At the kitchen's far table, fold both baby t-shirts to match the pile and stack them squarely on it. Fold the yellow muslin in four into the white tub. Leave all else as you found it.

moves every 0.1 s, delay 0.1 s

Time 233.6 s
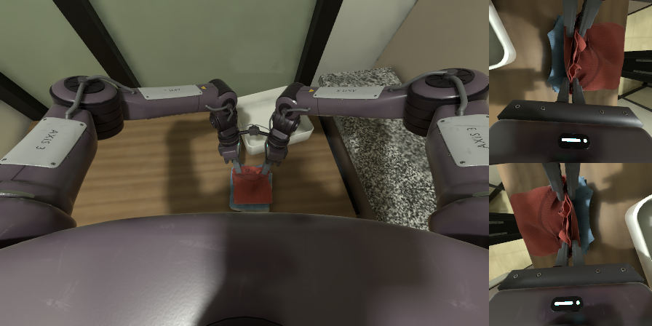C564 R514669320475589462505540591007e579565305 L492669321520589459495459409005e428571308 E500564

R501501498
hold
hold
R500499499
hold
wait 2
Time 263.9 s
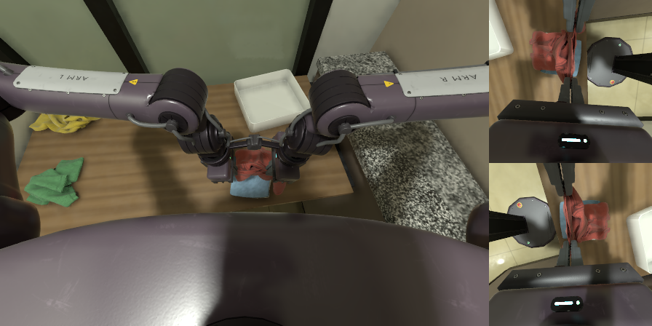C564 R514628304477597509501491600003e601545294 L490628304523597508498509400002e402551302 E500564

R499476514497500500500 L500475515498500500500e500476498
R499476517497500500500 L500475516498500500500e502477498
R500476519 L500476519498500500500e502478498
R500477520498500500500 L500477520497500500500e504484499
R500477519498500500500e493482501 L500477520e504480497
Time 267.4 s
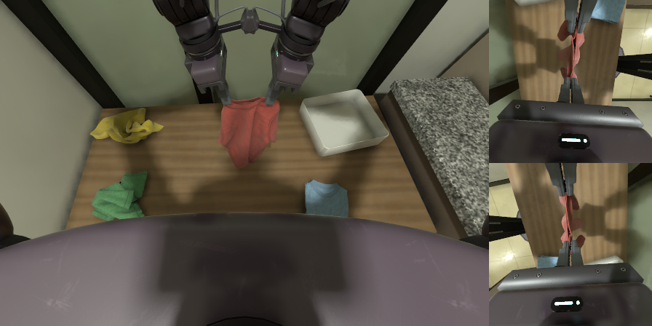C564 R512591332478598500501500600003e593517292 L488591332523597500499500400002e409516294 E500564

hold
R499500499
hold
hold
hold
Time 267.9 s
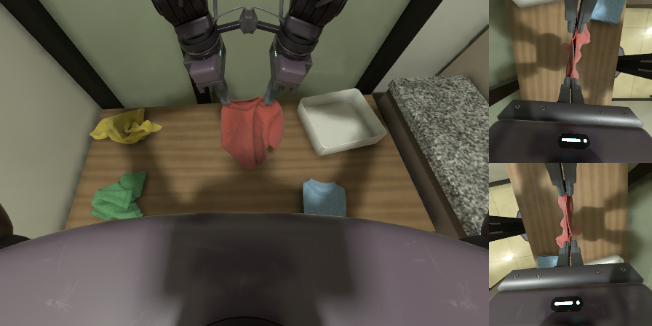C564 R510591333478597500501500600003e590517293 L486591333522597500499500400002e406517295 E500564

hold
hold
hold
hold
hold
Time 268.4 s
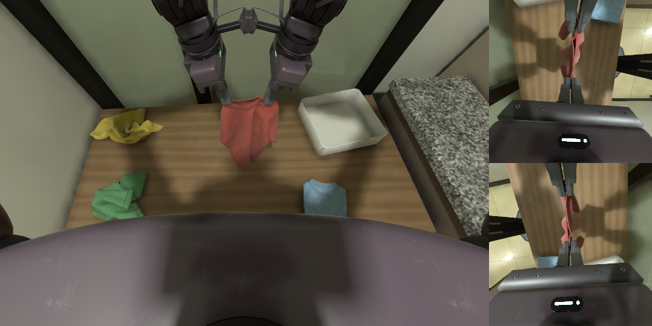C564 R510591332478597500501500600003e590517293 L486591333522597500499500400002e406517295 E500564

hold
hold
hold
hold
hold
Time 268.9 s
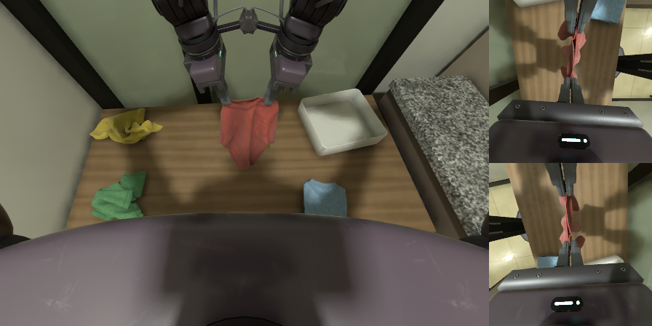C564 R510591332478597500501500600003e590517293 L486591333523597500499500400002e406517295 E500564

hold
hold
hold
hold
hold
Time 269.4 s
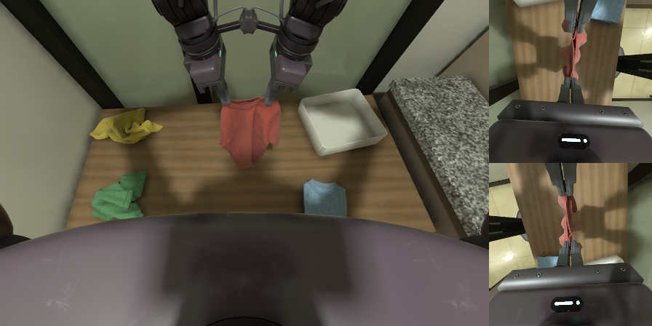C564 R510591332478597500501500600003e590517293 L486591333523597500499500400002e406517295 E500564

hold
hold
hold
hold
hold
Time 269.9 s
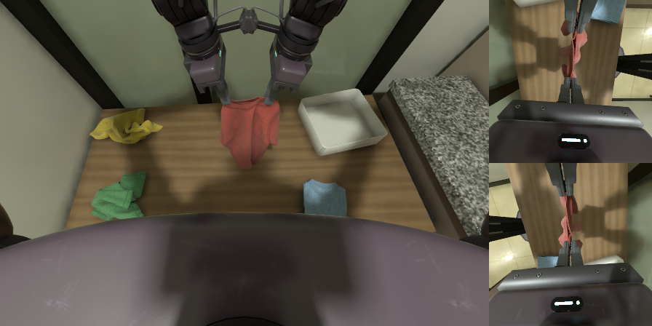C564 R510591332478597500501500600003e590517293 L486591333523597500499500400002e406517295 E500564

hold
hold
hold
hold
hold
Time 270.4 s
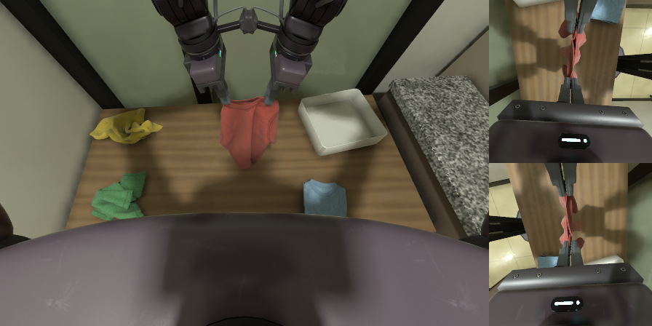C564 R510591332478597500501500600003e590517293 L486591333523597500499500400002e406517295 E500564

hold
hold
hold
hold
hold
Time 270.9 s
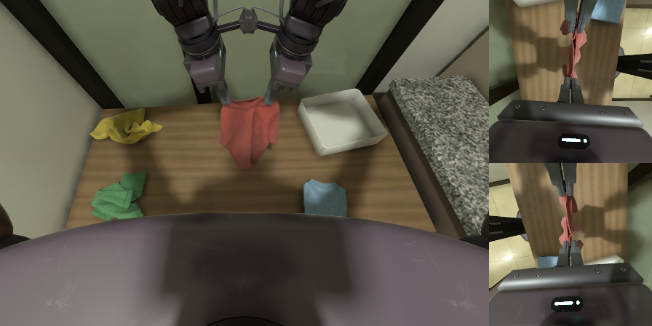C564 R510591332478597500501500600003e590517293 L486591333523597500499500400002e406517295 E500564

hold
hold
hold
hold
hold
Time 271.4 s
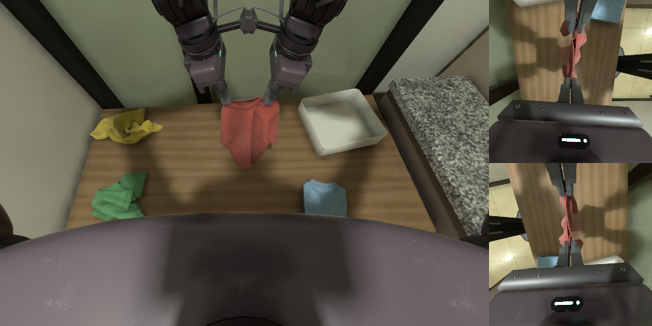C564 R510591332478597500501500600003e590517293 L486591333523597500499500400002e406517295 E500564

hold
hold
hold
hold
hold
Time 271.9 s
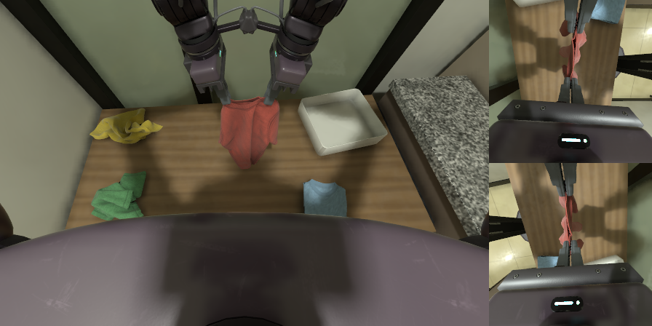C564 R510591332478597500501500600003e590517293 L486591333523597500499500400002e406517295 E500564

hold
R505500505500502500500 L505500508500502500500
R510500512500504500500 L511500518500504500500
R512500515500505500500 L514500522500505500500
R512500514500505500500 L514500522500505500500
R512500513500506500500 L513500521501506500500
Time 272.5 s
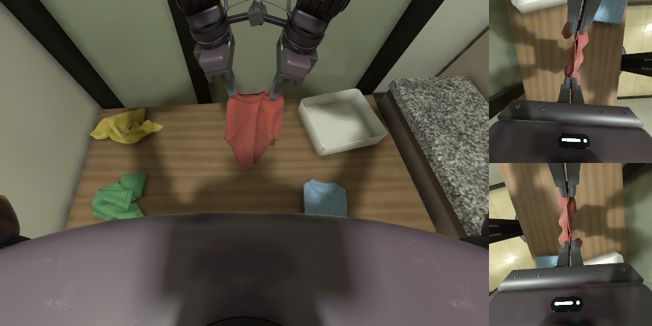C564 R515592339478597501508500600003e591518293 L492592342522597498492499400002e415516299 E500564

R511500512501506500500 L511500519501506500500
R509501511501506500500 L511501518500506500500
R509501510500506500500 L511502518500506500500
R509502510500507500500 L510502518501506500500
R508502510500507500500 L509502517501507500500
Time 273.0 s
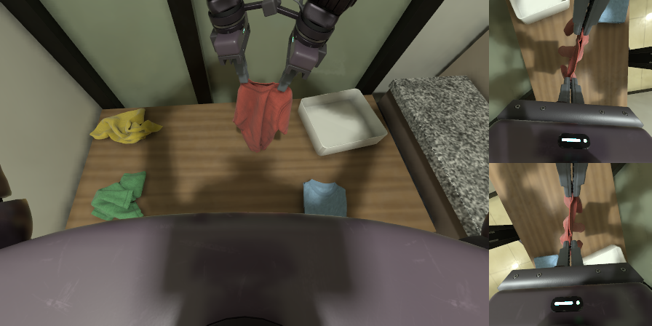C564 R521593346478597505520500598003e592519293 L498593353522598495480500402002e428516303 E500564

R507503508500507500500 L509502516501507500500
R507503507500507500500 L508503514500507500500
R506503506500508500500 L507504512500507499500
R505504505500508500500 L506504511500508499500
R504504504501508500500 L504504510500508500500
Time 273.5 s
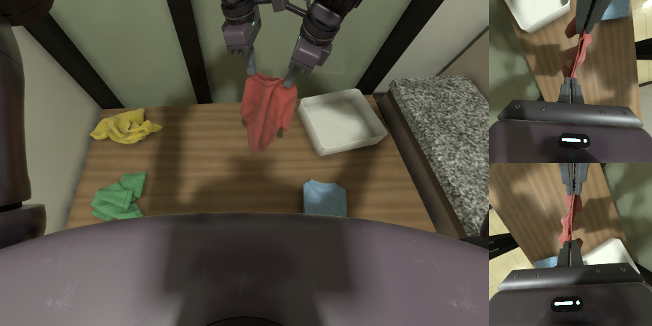C564 R525595350478597507534501594003e593521293 L503595362521597492466500406002e442518305 E500564

R504505503501508499500 L504505508501508500500
R503505502500508500500e498501502 L503506506501508500500
R502506501500508500500 L501506504500508500500
R501505500500509500500 L500505502500508500500
R499506499500508500500 L499506500501508500500
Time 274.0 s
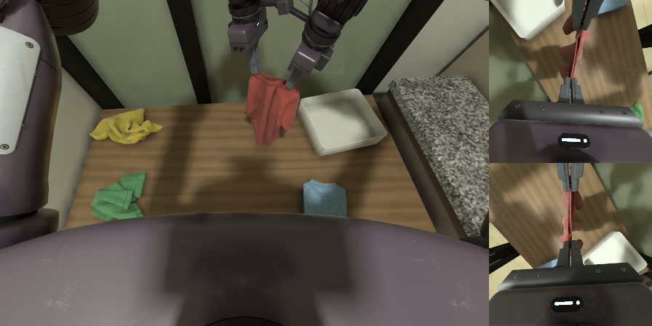C564 R527598352480597511548500588003e594523293 L505598366520597489452500412002e451521305 E500564

R498507497501505499500 L498508497501506500500
R496509494501503499500 L495510493501502500500
R492512489501501499500 L491513488501500499500
R489515483501500499500 L488515483501500499500
R487517480502500499500 L486517479502500499500
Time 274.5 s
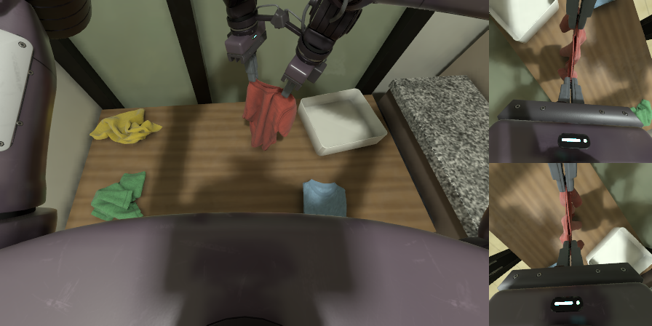C564 R524605348482597513553498585003e594525294 L502605362520597490447502415002e443522306 E500564

R486518478 L486518477502500499500e468503500
R486519476501500499500 L486518476501500499500
R487518477501500499500e494504506 L486518477501500499500
R488518479502500499500 L487518479502500499500
R488518481 L488518481502501499500
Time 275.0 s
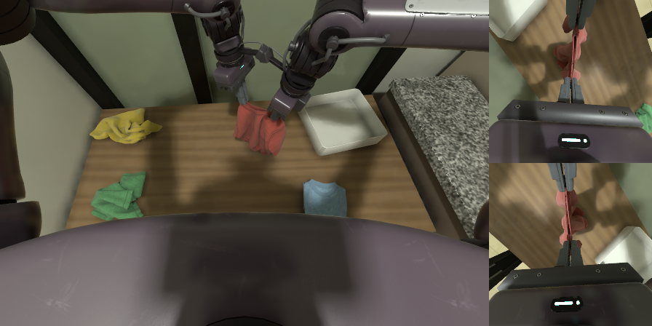C564 R517615337484597517553494585003e594529296 L495615350522597493448506415002e425524306 E500564

R489518481501500499500 L488518481501501499500
R489517482502500499500 L489517482501500499500
R489517482502500499500 L489517482502500499500
R490517481501500499500 L489517481502500499500
R490517482501500499500 L489517482
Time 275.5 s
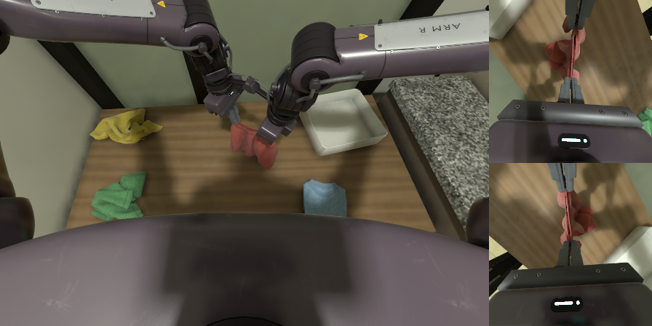C564 R511626327485597519552491585003e589533300 L489625340524597496447509415002e414529304 E500564

R489517482502500499500 L489518482501500499500
R490517482502500499500e485507509 L489518482502500499500
R490517482502500499500e483507509 L489517483502500499500
R490518482e482510509 L489517483
R490518483502500499500 L490517483502500499500
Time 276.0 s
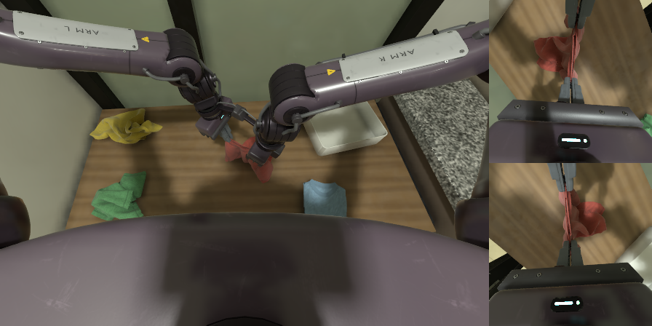C564 R505636318487597522552488584003e581538305 L484636331525597498448512416002e406534302 E500564

R491517484 L490518483502500499500
R491517483502500499500 L490518483502500499500e491508496
R491517483502500499500 L491517484502500499500
R491517484502500499500 L491516484502500499500
R492517484502500499500 L491517484502500499500e487515494
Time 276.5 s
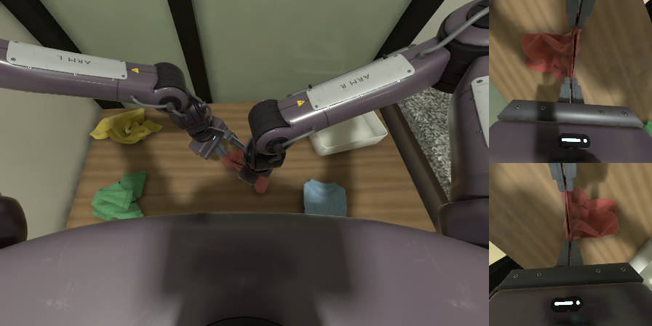C564 R500646309489596525552484584003e571545309 L478645323527596502448516416002e400539299 E500564

R492516484502500499500 L491517485502500499500e484519492
R491516485 L491516485502500499500e487519492
R492516485501500499500 L492516485502500499500e488518492
R493515485502500498500 L492516485e487519491
R492515486 L492515486502500499500
